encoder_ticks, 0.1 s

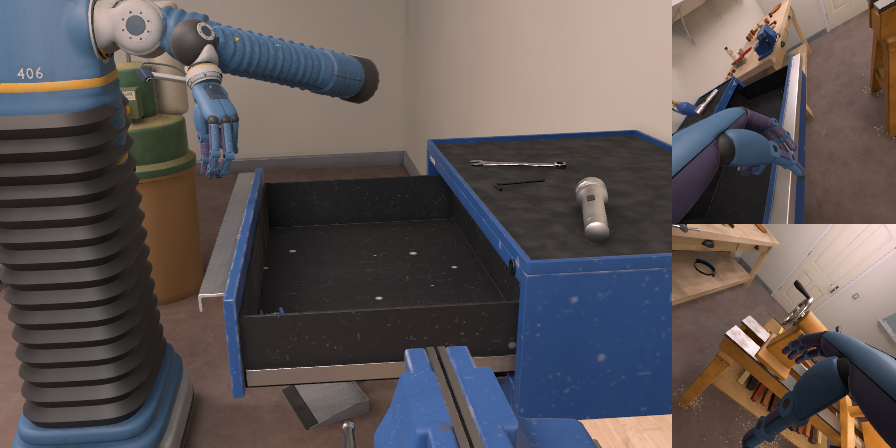R joints 97 18 -80 79 -119 84 -120, 877 41 350, 0 0 -100, 100 0 0, 116, tips 15 -27 139, 23 111 142, 6 111 142, -11 111 137. L joints 12 75 -4 137 51 -93 78, 514 452 187, 2 -11 -99, -83 -55 5, 22, tips 15 -23 144, 23 -59 142, 6 -60 142, -9 -32 70. Torso joints 373. Camera 1690 636 492, -94 3 -34, 5 100 -4
3152,2252,1135,2947,689,2999,684,116,15,-27,139,23,111,142,6,111,142,-11,111,137,2182,2898,2005,3604,2626,986,2936,22,15,-23,144,23,-59,142,6,-60,142,-9,-32,70,373

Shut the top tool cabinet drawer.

3153,2252,1135,2947,690,2999,684,116,15,-27,139,23,111,142,6,111,142,-11,111,137,2268,2837,1900,3616,2582,919,2987,22,15,-23,144,23,-59,142,6,-60,142,-9,-32,70,372
